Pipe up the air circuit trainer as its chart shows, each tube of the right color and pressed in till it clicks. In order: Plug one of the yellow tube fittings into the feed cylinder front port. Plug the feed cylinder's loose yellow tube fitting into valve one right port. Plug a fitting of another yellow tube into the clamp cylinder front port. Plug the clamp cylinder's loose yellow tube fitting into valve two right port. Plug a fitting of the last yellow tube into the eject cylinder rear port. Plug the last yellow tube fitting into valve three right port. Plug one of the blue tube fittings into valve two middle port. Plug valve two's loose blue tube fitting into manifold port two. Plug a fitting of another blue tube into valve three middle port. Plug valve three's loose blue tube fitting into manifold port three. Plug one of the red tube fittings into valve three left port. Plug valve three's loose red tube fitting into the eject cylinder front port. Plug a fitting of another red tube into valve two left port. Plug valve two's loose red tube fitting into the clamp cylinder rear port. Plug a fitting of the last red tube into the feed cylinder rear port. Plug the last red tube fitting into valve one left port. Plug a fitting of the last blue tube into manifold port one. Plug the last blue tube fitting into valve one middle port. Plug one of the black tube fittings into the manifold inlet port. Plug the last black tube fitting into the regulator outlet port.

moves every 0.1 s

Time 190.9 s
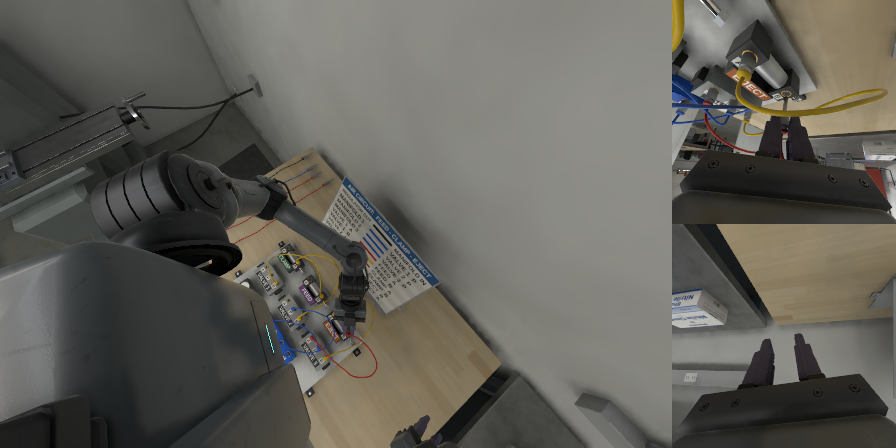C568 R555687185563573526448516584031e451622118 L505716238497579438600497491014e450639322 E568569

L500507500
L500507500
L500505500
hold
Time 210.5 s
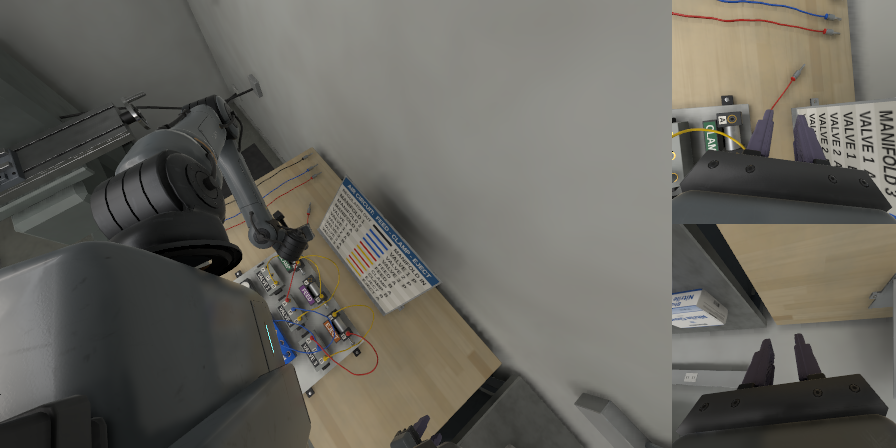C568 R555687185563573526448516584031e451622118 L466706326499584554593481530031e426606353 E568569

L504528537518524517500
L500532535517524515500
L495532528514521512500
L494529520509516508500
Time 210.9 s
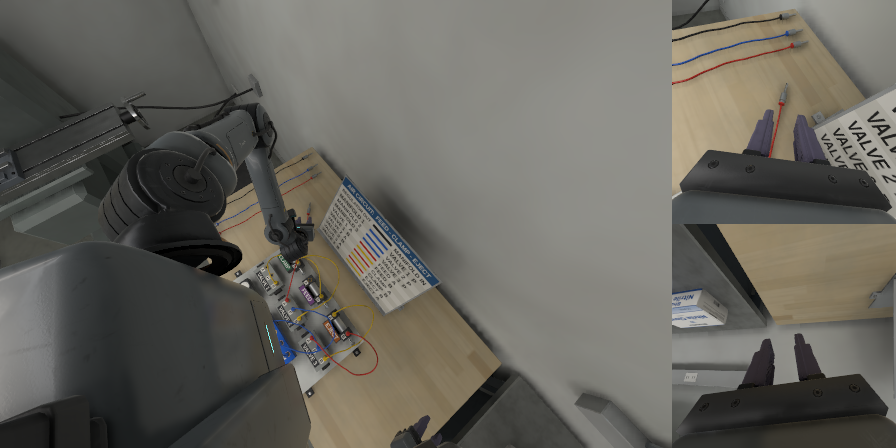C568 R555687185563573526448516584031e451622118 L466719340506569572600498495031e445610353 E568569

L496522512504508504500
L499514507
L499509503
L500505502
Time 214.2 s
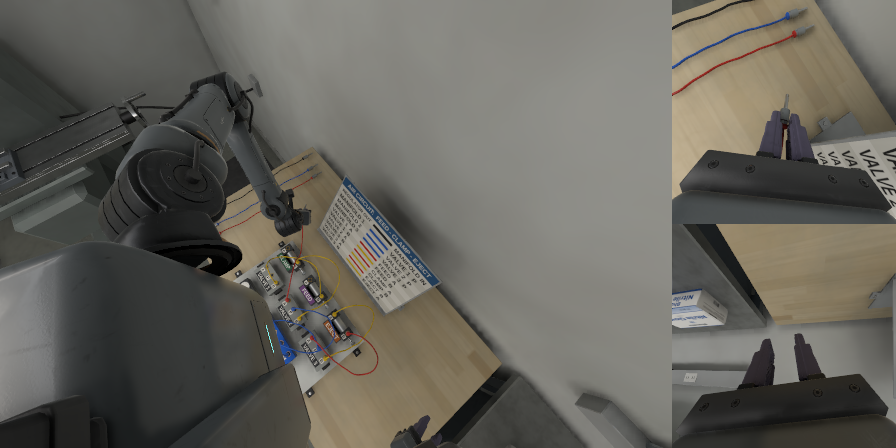C568 R555687185563573526448516584031e451622118 L463717347509586550600494492013e434597359 E568569

L489465475467497499500
L486465472466496500500
L484465470466496500500
L482467468466497501500
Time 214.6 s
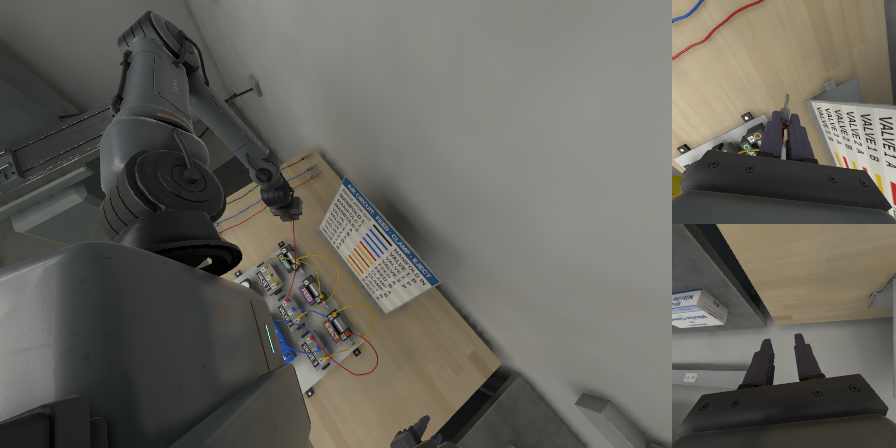C568 R555687185563573526448516584031e451622118 L458704337508599509600492500013e417573362 E568569

L481470466465497501500
L481477466465497502500
L482485466467497503500
L488500471471498503500
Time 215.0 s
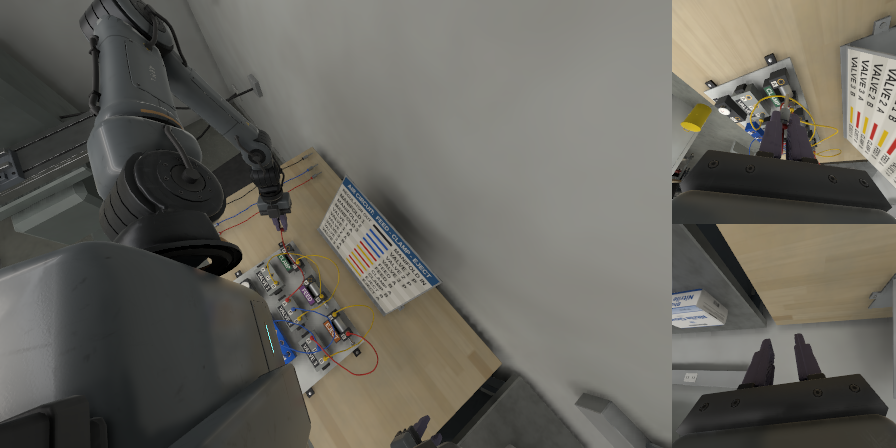C568 R555687185563573526448516584031e451622118 L449693320505589456600498508013e411563360 E568569

L493514477477498503500
L497529487487499503500
L498538496
L500533499
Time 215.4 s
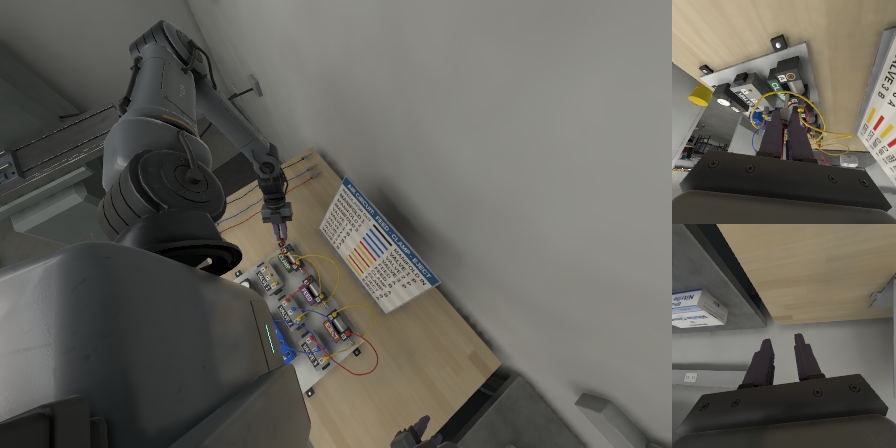C568 R555687185563573526448516584031e451622118 L448706315503581441600503509013e419576362 E568569

L500522500
L500512499
L500506497
L500503497
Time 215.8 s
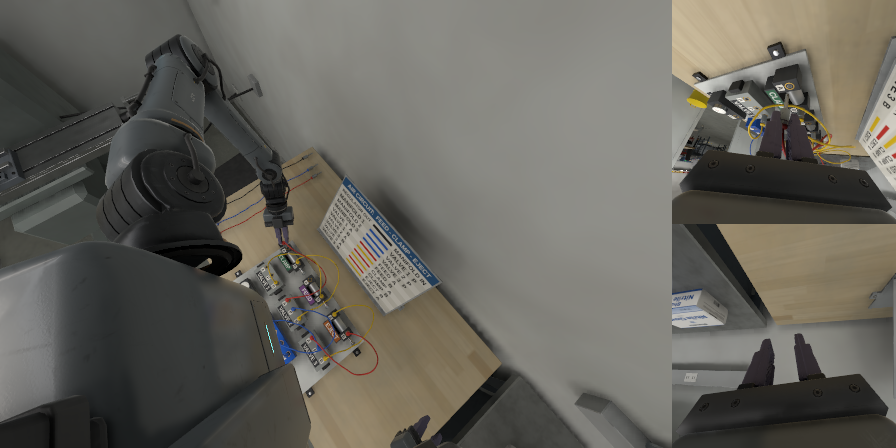C568 R555687185563573526448516584031e451622118 L448711315503581442600502509013e422582362 E568569

L500501499
hold
hold
hold
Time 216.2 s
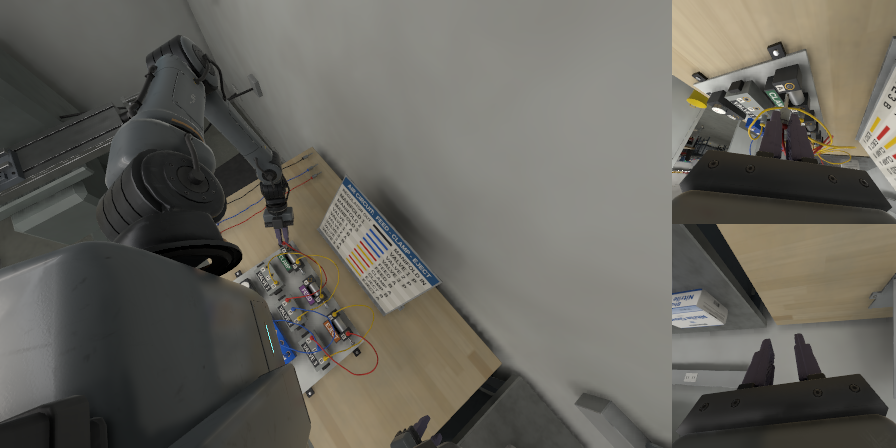C568 R555687185563573526448516584031e451622118 L448711314503581442600502509013e422582362 E568569

L501504500
L501508501500500499500
L500508500
L500506500
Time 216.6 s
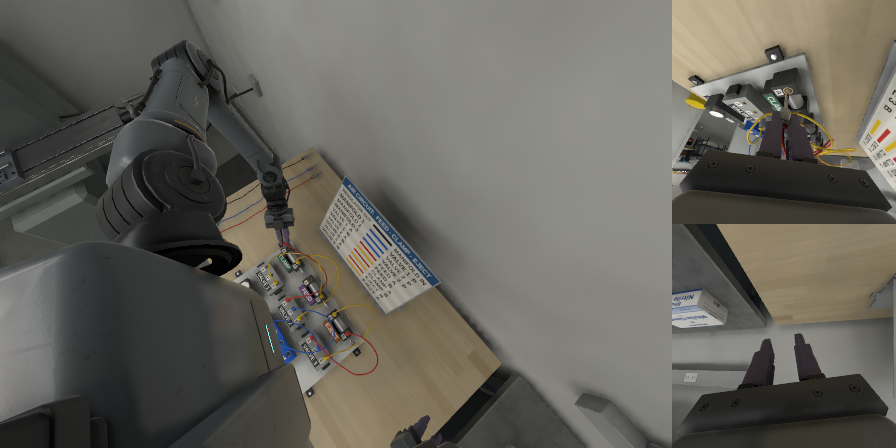C568 R555687185563573526448516584031e451622118 L448714314504581442600502509013e423584362 E568569

L500507500
L500507500
L500505500
hold
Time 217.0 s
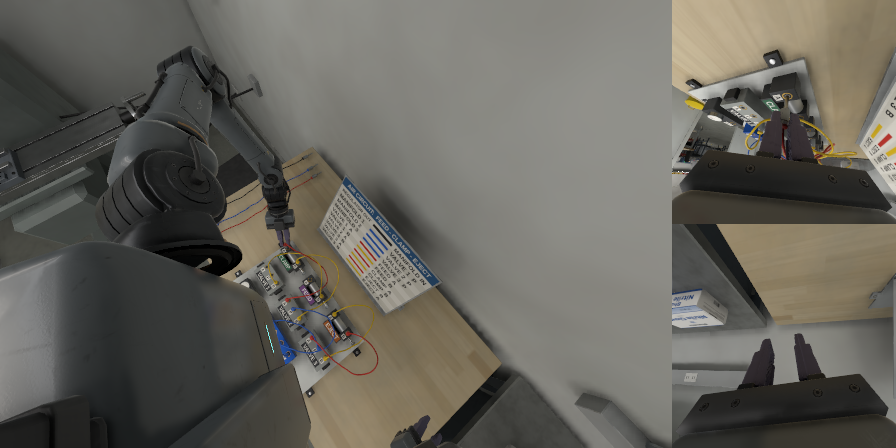C568 R555687185563573526448516584031e451622118 L449717315504581442600502509013e424586361 E568569

L500500500
hold
L500501500
L500509500
L500518500
L500523499
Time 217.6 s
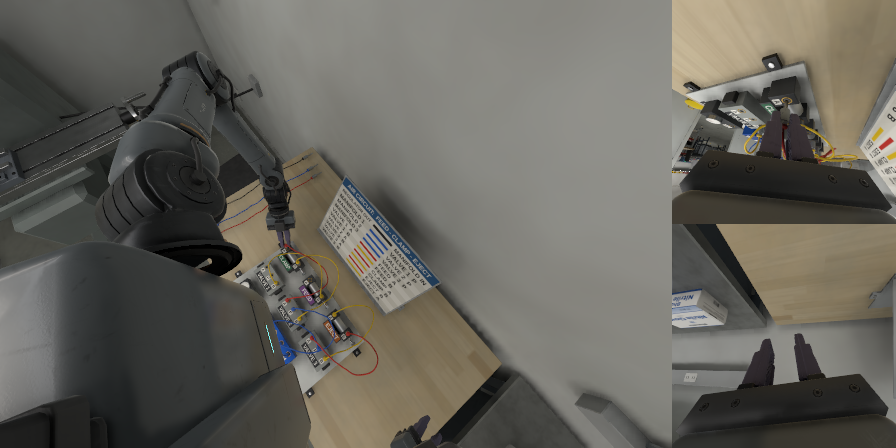C568 R555687185563573526448516584031e451622118 L449719315504581441600502509013e426589361 E568569

L500526499e514520496
L500524499
L500518498
hold
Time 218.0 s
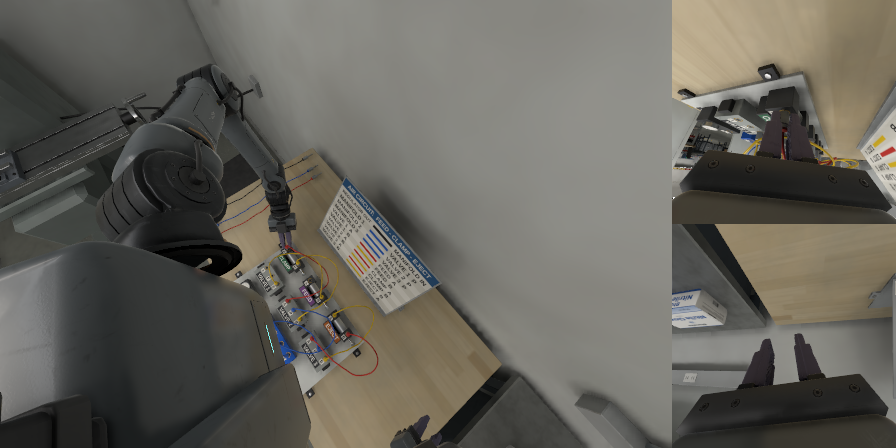C568 R555688185563573526448516584031e451622118 L449724315504579439600501509013e429594360 E568569

hold
L500506499502500500500
L500499500500500500500
L500498500
